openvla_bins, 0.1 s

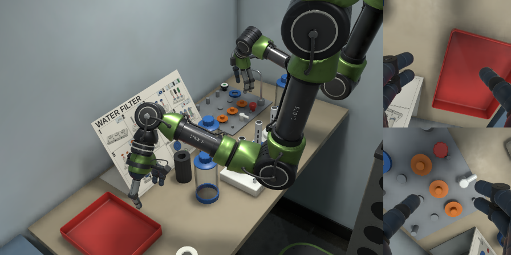R 208 -175 1570, 12 79 61, 37 53 -76, 65, tips 0 -42 145, 12 41 147, -12 40 147. L -123 184 1106, 8 77 63, -49 58 -65, 79, tips 0 49 146, 12 -48 147, -12 -48 147. Base. Camera 1774, -6 -80 -60

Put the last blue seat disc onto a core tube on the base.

126 124 150 127 132 131 132 128 128 128 128 128 128 128 128 128 128 128 128 128 128 128 161 128 128 128 128 128 128 128 128 128 128 128 128
